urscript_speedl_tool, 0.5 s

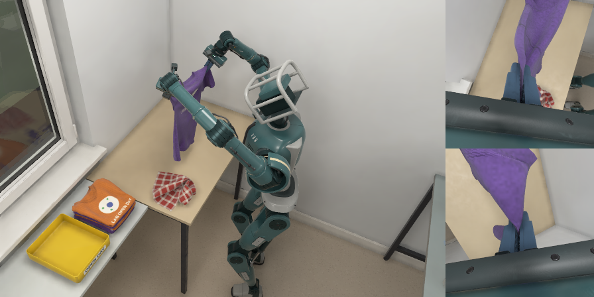R -2 1172 1744, -46 89 4, -78 -43 46, 3. L -147 1096 1435, -4 75 66, 93 28 -26, 3. Base. Camera 1649, 5 70 71, 100 -7 0

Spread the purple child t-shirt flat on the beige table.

speedl(in_tool([-0.005, 0.041, -0.070, -0.12, -0.33, -0.16]), a=5) # right
rq_move(241) # right
speedl(in_tool([-0.029, 0.004, 0.028, 0.05, 0.07, -0.59]), a=5) # left
rq_move(243) # left
set_base([0.000, 0.000, 0.000])
